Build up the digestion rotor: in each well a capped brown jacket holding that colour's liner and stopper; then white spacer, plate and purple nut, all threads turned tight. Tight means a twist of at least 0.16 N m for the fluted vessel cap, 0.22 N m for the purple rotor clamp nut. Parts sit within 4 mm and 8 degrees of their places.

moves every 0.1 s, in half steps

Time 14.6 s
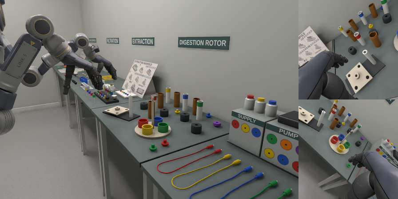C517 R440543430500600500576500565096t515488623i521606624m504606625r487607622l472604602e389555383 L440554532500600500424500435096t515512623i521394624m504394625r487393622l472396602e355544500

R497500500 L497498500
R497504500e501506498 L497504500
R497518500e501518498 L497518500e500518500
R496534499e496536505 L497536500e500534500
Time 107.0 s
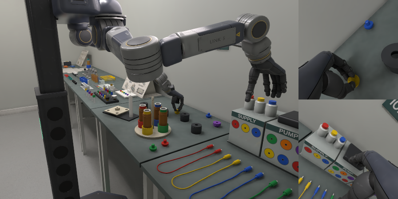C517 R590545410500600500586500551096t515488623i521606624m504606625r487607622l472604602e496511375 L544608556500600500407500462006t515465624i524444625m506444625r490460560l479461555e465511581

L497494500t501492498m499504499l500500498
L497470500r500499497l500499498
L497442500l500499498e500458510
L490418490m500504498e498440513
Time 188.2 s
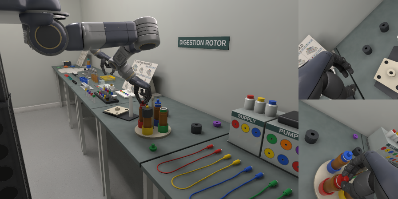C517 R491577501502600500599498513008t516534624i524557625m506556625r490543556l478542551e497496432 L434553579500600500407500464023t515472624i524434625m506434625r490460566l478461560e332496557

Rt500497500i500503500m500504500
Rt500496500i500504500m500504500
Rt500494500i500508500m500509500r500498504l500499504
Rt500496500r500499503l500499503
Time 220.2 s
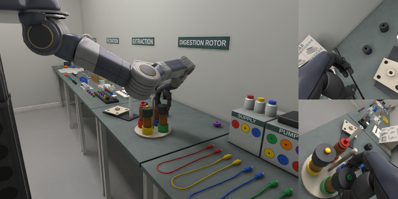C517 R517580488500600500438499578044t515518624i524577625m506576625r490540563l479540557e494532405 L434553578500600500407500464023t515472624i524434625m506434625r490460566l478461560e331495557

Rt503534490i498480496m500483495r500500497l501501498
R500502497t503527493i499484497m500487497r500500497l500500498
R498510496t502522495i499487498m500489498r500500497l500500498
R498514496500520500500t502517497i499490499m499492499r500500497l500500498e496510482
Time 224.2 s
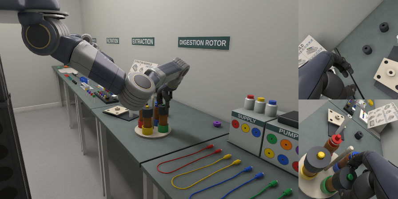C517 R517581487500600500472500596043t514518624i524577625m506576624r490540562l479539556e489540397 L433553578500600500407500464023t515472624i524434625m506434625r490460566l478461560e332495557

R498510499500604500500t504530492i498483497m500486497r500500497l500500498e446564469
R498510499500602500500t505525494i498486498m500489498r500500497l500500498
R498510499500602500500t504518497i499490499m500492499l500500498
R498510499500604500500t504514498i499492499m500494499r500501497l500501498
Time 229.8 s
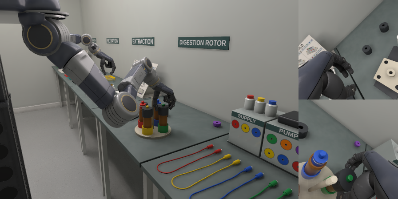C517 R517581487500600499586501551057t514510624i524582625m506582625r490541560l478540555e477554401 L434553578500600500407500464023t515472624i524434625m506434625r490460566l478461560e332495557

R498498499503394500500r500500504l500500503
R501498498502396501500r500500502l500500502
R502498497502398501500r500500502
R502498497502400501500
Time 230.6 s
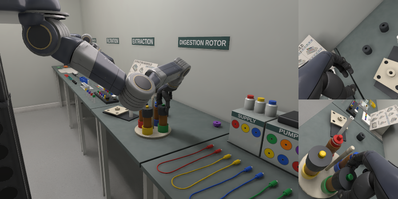C517 R517581487500600499450500587049t515515624i524579625m506579625r490540566l479539559e491537403 L434553578500600500407500464023t515472624i524434625m506434625r490460566l478461560e332495557

R497496500503466500500t500499500i500499500m500496500
R498504496t501511499i499495499m500496499r500500499
R499512494500502500500t502527494i499488498m500490497r500500497l500500498
R499514494498534499500t503541487i498481496m499484495e489516472
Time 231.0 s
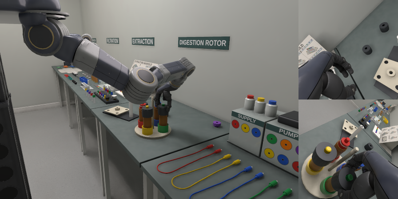C517 R517581488500600501438499578046t515516624i524577625m506576625r490540566l479539559e492536407 L434553578500600500407500464023t515472624i524434625m506434625r490460566l478461560e331495557

R498512496497578500500t503538488r500500497l501500497e474538438
R498512496498602499500t504535489i498481496m499483495r500500497e462550428
R498512496500604500500t504531492i498483497m500485497r500500497l501501498
R498510499500602500500t504525495i499486498m500488498r500500497l500500498
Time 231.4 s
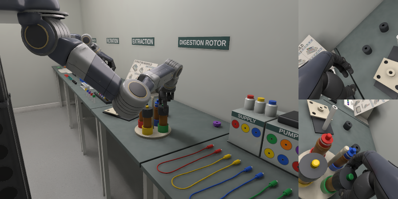C517 R517582487500600500499500600043t514518624i524577625m506576624r490540561l479540556e486544394 L433553578500600500407500464023t515472624i524434625m506434625r490460566l478461560e332495557

R498510499500600500500t503520496i499489498m500491498r500500497l500500498
R498510499500598500500t503514498i499492499m500494499l500500498
R498510499500602500500t503511499i499495500m500496500r500501497l500501498
R497508500500606500500t503511499l500501498
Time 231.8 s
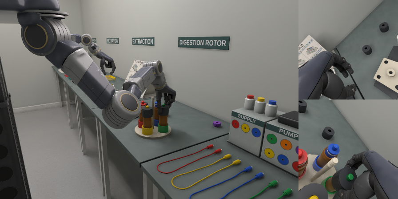C517 R517582487500600500566500575045t514516624i524576625m506576625r490540558l478540553e479552395 L434553578500600500407500464023t515472624i524434625m506434625r490460566l478461560e332495557

R497508500500610500500t503517497i499492499m500494499e489516567
R498508499500612500500t503521496i499490498m500492498r500501499l500501499e501502581
R498508499498612499500t503522496r500502499e504492594
R498506499498602499500t503516498i499493499m500494499r500501500e503484592
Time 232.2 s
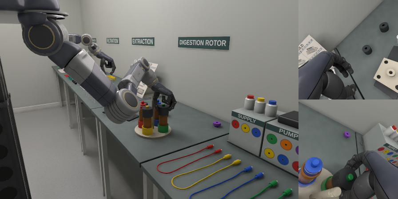C517 R517582487500600500600500503044t513516624i524576625m506575625r490542556l478542551e478553412 L434553578500600500407500464023t515472624i524434625m506434625r490460566l478461560e332495557

R498498499500562497500t501505500i500498500m500498500r500499500
R498494499501524498500t502499500i500501500m500501500l500499500
R500494497t502498500i500503500m500502500r500499500
R500496497500490500500t502497500i500504500m500503500
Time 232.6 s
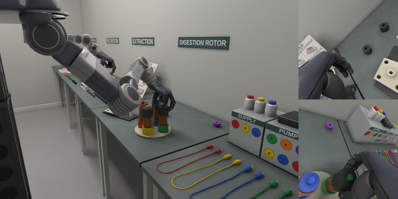C517 R517582487500600500597500475048t513514624i524578625m506578625r490541557l478541551e478551419 L434553579500600500407500464023t515472624i524434625m506434625r490460566l478461560e332495557

R500496497500450500500t501496500i500504500m500504500r500500501l500500501
R500500497500410500500t501497500i500504500m500504500r500500504l501498502e499516419
R498500496500392500500m500503500r500499504l501499505
R498498496502390501500t501506500i500495500m500495500r500500508l501499507e497502415
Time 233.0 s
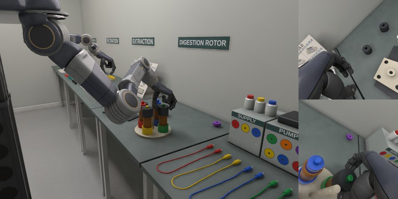C517 R517582487500600499595501531056t514511624i524583625m506582625r490540560l478539554e478554405 L434553578500600500407500464023t515472624i524434625m506434625r490460566l478461560e332495557

R500498497503392500500i500495500m500495500
R501498498503402500500i500495500m500495500
R501496498503438500500t500501500i500500501m501500500e514482468
Rt501515498i499493500m500493499r500500499l500500499
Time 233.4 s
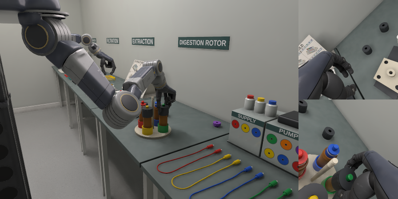C517 R517581487500600500556500583048t515515624i524578626m506578625r490540566l479539559e480551394 L434553578500600500407500464023t515472624i524434625m506434625r490460566l478461560e332495557

R498498499t502531492i499485497m500486496r500500497l500500497
Rt503540487i498480495m499481494l501500497
Rr500500497
R500500497t504540486i498478495m499478493r500500497l501501498
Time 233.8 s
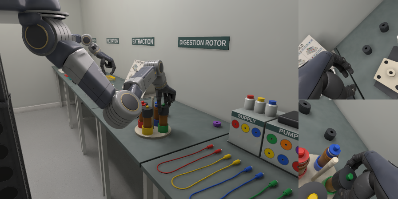C517 R517581487500600500555500584043t515518624i524577625m506577625r490540563l479539557e480551393 L434553578500600500407500464023t515472624i524434625m506434625r490460566l478461560e332495557

R500514497l500500498
R498528499500506500500r500500497l500500498
R497530498499542502500i497479495m500480493l500500498
R498530499498584503500r500501497l500501498
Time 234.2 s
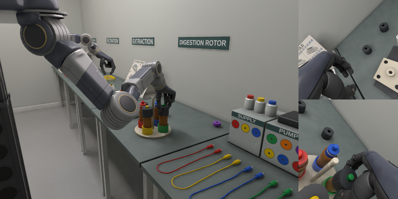C517 R517582487501600501565499576043t512517624i525575625m506576625r491540559l479540554e478552395 L433552578501600500407501464023t515472624i524434625m506434625r490460566l478461560e332495557

R501528498498606503500e483522562
R501528496497612500500e493510575
R501528496497614500500t511541486r499501498l500501499e498498589
R500528493499610502500e500490593
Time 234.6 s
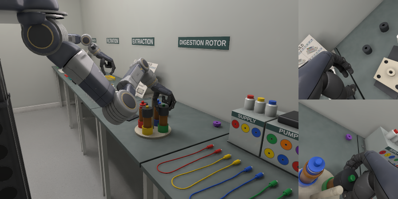C517 R517582488501600501600499508042t504517623i525573625m506576624r490541557l479541552e477554411 L433553579501600500407500464023t515472624i524434625m506434625r490460566l478461560e332495557

R499528492499574502500
R496526492498530503500t515541487m499480494r500502499l500501499
hold
R496526492498504503500
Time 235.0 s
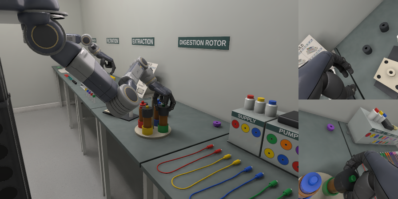C517 R518582488502600501597499477041t501518622i525572625m507576624r490543556l478542551e478552419 L433553579500600500407500464023t515472624i524434625m506434625r490460566l478461560e332495557

hold
R496526492t516539488i497483496
R496516492
R496504492t513532492i497487497m499484496
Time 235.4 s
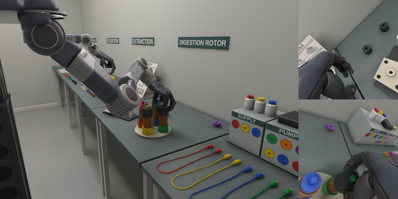C517 R517582488502600500597498476041t502518622i525572625m507576624r490543556l478542551e478552419 L433553578500600500407500464023t515472624i524434625m506434625r490460566l478461560e332495557

R498500493t504513499i499495499m500494499
R498498493t498500500i499500500m500501500
Rt497499499i500501500m500502500
R496498495t498498499i500503500m500503500
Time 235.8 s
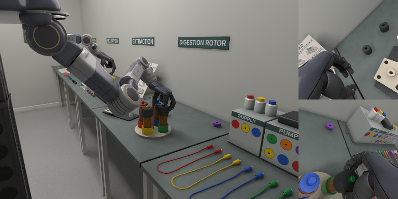C517 R517582488500600500597499476046t502515623i525574625m507578625r490543556l478542551e478552419 L434553579500600500407500464023t515472624i524434625m506434625r490460566l478461560e332495557

Rt499497499i500504500m500504500
Rt506493501i499508500m500507500r500499502l500500502
Rt509495501m499504500r500498506l501498505
Rt510498502m499500501r500498504l501497506
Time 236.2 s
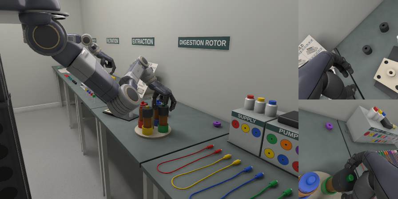C517 R517582487500600500597500475058t507510623i525582625m507584625r490542558l478542553e478552419 L434553578500600500407500464023t515472624i524434625m506434625r490460566l478461560e332495557

R500496497t507501501i499501500r500498506l500499503 L501500498
R500474497m500499500r500499505l500500502 L518514499500492500500
R500446493t503501501l500500502 L541532499500482500500t500505500i500496500m500496500
R503420482500494500500r500500502 L563550500500474500500t500513500i500487500m500487500
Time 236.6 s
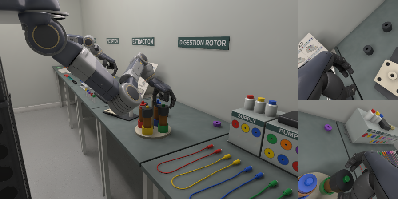C517 R517578487500600500597499475057t513510624i524583625m506583625r490540564l478540557e479550420 L436555579500600500408500460023t515472624i524434625m506434625r490460566l478461560e336496560

R505406466500488500500t501500500r500500501e529472485 L577562501502470501500t500518500i500483500m500482500
R508408446500482500500l500500501e529476465 L583568500502466501500i500487500m500487500
R509418429500476500500e523484447 L583568500501464498500
R511432413500470503500e513494430 L583566500501464498500
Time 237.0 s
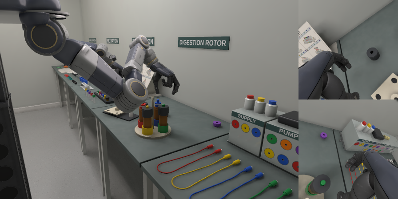C517 R519557477501600500599499488057t515510624i524583625m506583625r490540566l478540559e485546413 L456571580500600499422500437059t515490624i524416625m506416625r490460566l478461560e357505568

R512446404499466502500l501499501e503502417 L584566501503466500500
R514460398500464500500e490508410 L584568501503466500500
R514472395500464500500e479514409 L583568503502464501500
R514480395500462500500e469516411 L583568503500464500500
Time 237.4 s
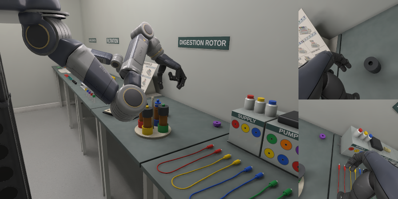C517 R522547455501600500599499515057t515510624i524583625m506583625r490540566l479539560e483547394 L474586581500600500441500419060t515491624i524416625m506416625r490460566l478461560e381517568

R514486395500462500500 L582566502501466498500
R514492395500462500500 L566556502501472498500
R513502397500462500500 L547540501502478501500
R513514397500464500500 L524522501
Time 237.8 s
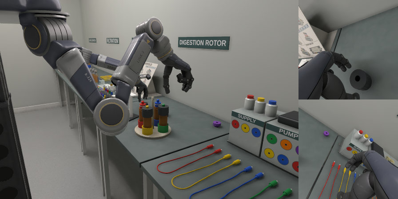C517 R526546433500600501591499542057t515510624i524583625m506583625r490540566l479539560e473551377 L489598581499600500460500409060t515491624i524416625m506416625r490460566l478461560e402524560

R513526400499464502500 L507506500501496498500
R510530420498470499500
R505530444498478499500e466510479
R503520470
